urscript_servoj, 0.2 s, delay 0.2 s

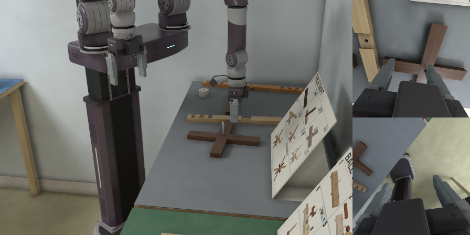R joints 16 -1 18 134 0 28 -10, 291 -253 336, 0 0 -100, -10 -99 0, 94. L joints -3 49 32 99 -4 0 34, 385 173 86, 2 0 -100, 45 -89 1, 72. Torso joints 859. Base. Camera 1244 -1006 739, -64 64 -41, 72 69 -4
servoj([0.2706, -0.0156, 0.3218, 2.3420, 0.0041, 0.4898, -0.1700]) # right
rq_move(0) # right
servoj([-0.0469, 0.8478, 0.5541, 1.7241, -0.0772, -0.0015, 0.5867]) # left
rq_move(61) # left
set_torso([0.859])
set_base([0.000, 0.000, 0.0000])

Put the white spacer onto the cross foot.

servoj([0.2698, -0.0163, 0.3216, 2.3423, 0.0024, 0.4893, -0.1677]) # right
servoj([0.2960, 0.4742, 0.7874, 1.8718, -0.2583, 0.0014, 0.3998]) # left
set_base([0.000, 0.000, -0.0005])
